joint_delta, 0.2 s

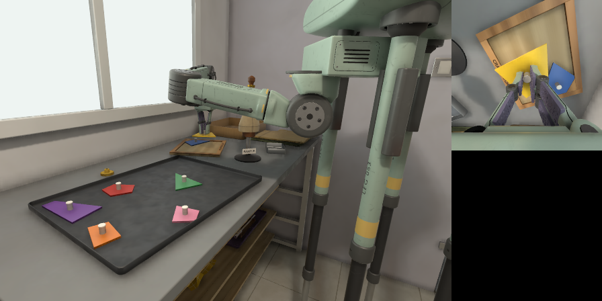R joints 13 99 84 87 -99 -97 17, 532 -467 93, 0 1 -100, 89 -46 -1, 12. Torso joints 618. Base. Camera 443 665 319, -1 -96 -27, -100 0 2

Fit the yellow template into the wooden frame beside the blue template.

R574492507432517503582488 B500500500
